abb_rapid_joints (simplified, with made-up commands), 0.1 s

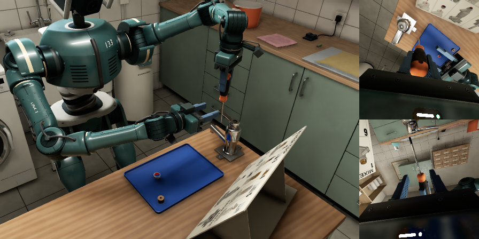R joints 64 6 -66 75 -57 32 -62, 497 216 256, 2 100 -6, -100 2 0, 50. L joints 127 44 -111 81 -65 99 55, 497 278 331, 1 -2 -100, 35 -94 2, 32. Torso joints 409. Base. Camera 1101 -419 821, -63 53 -57, 62 78 5
T_ROB_R: MoveAbsJ [64.5,5.6,-66.2,74.9,-57.0,31.9,-61.7], v10, fine, tool0;
T_ROB_R: g_MoveTo 49.6;
T_ROB_L: MoveAbsJ [126.9,44.1,-110.9,81.0,-64.9,99.0,55.1], v10, fine, tool0;
T_ROB_L: g_MoveTo 31.6;
Set_torso [409.0];
Set_base [0.0,0.0,0.0];

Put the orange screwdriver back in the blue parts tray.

T_ROB_R: MoveAbsJ [64.5,5.6,-66.2,74.9,-57.1,31.9,-61.6], v20, fine, tool0;
T_ROB_L: MoveAbsJ [129.0,40.7,-113.9,81.4,-61.6,96.7,85.7], v150, fine, tool0;
T_ROB_L: g_MoveTo 27.7;
